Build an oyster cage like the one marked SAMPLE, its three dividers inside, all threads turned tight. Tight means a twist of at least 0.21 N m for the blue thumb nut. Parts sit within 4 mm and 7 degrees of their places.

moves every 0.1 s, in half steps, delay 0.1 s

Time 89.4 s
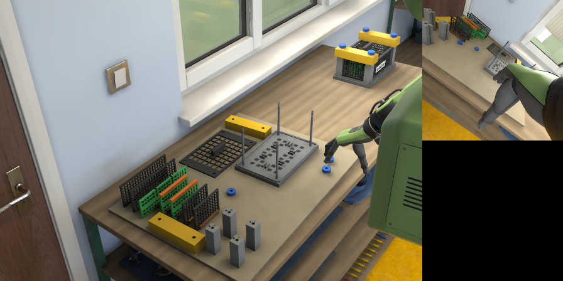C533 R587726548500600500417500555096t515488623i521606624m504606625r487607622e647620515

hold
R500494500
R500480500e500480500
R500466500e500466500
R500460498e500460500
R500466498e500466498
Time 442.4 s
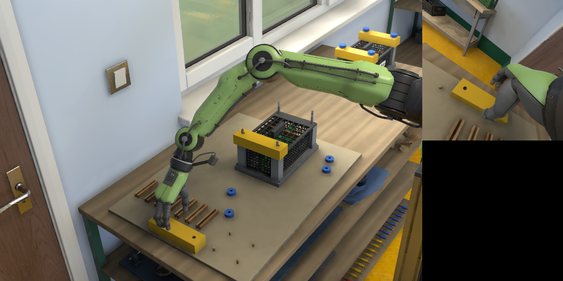C533 R463742514500600501439501421066t515506624i524587625m506587625r490540566e528649554

R499550498e500546500
R498546500e500546500
R498534500e500542502
R496516499e500524500
Re500506500
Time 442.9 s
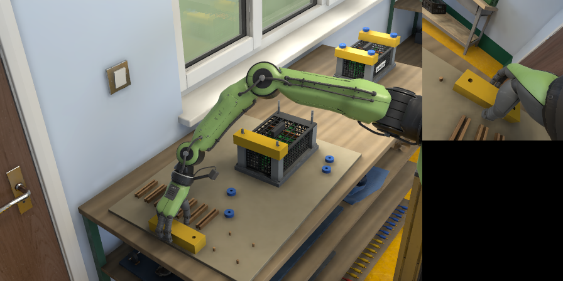C533 R462752513501600500439500421066t515506624i524587625m506587625r490540566e528660554

hold
hold
hold
Rt500504500i500497500m500498500
Rt500513500i500489500m500489500
R502500500t500514500i500488500m500488500
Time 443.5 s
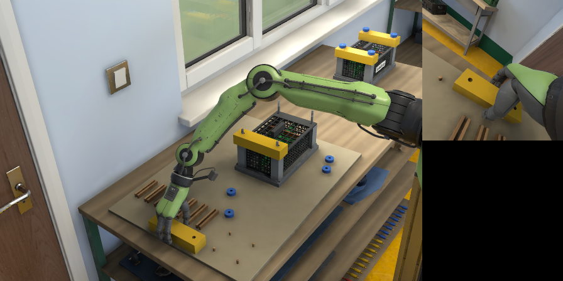C533 R462752513501600500439500421062t515508624i524585625m506586625r490540566e528659554

Rt500512500i500488500m500488500
Rt500502500i499500500m500501500
Rt501510499i499497499m500498499r500500498
Rt502519496i499493498m500494498r500500497
Rt502520496i499490499m500491498
Rt502522495i499486498m500488497r500500497
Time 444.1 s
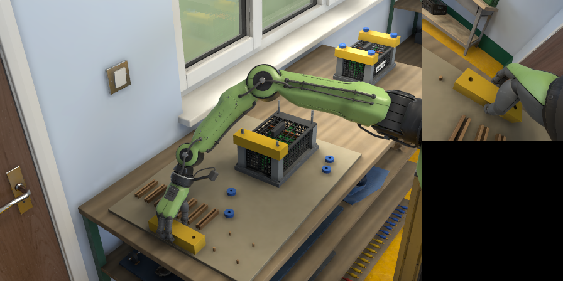C533 R462752513501600500439500421043t515519624i524577625m506578625r490540563e528660554

Rt501521495r500500497
hold
Rt501522495r500501497
hold
hold
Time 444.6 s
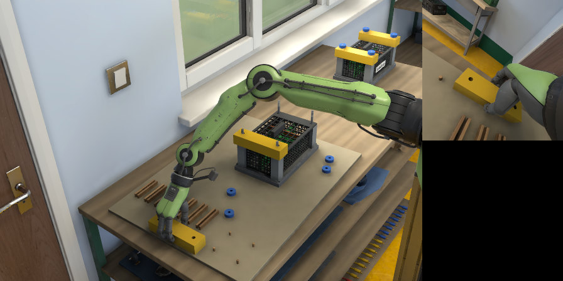C533 R462752513501600500439500421042t515519624i524576625m507577625r490541559e528660554

Rr500501498
hold
hold
Rr500501499
R501500502
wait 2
R500496500
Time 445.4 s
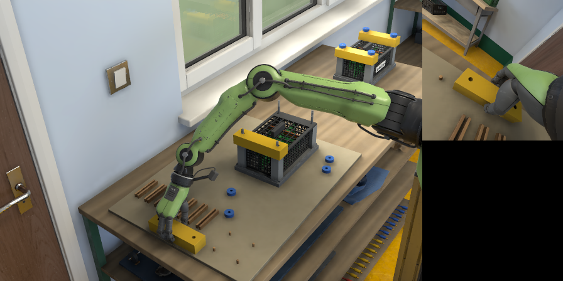C533 R462752514501600500439500421042t515519624i524576625m507577625r490543556e528660554

R500486500e500484500
R500468498e500468500
R502452499e500458500
R502444499e500452500
R502446500e500454500
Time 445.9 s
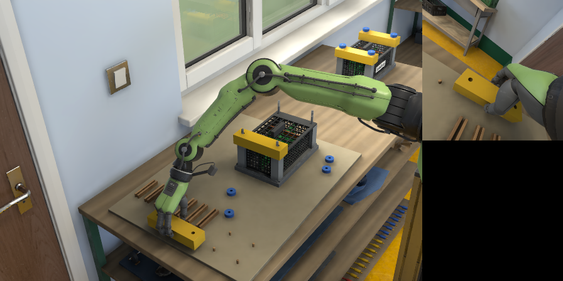C533 R462745513501600499439500421042t515519624i524576625m507577625r490543556e528651554

R502456500e500456500
R502470500e500466500
hold
hold
hold
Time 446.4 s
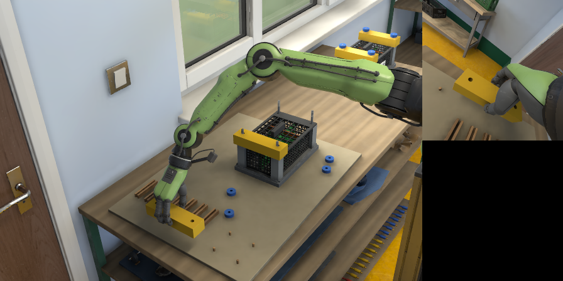C533 R463737514501600500439500421042t515519624i524576625m507577625r490543556e528644554

hold
hold
R495482488
R486466474500498500500
R477448459
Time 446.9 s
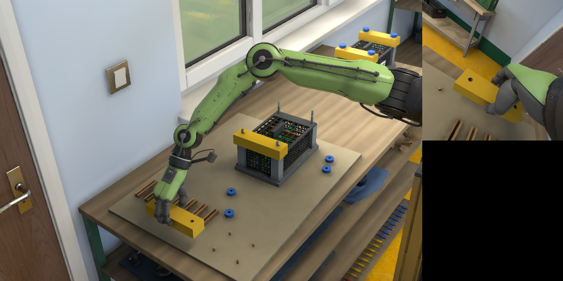C533 R461735512501600500439500421042t515519624i524576625m507577625r490543556e528642552

R473436450
R472428446
R476428447498500500500
R479432452
R482440456
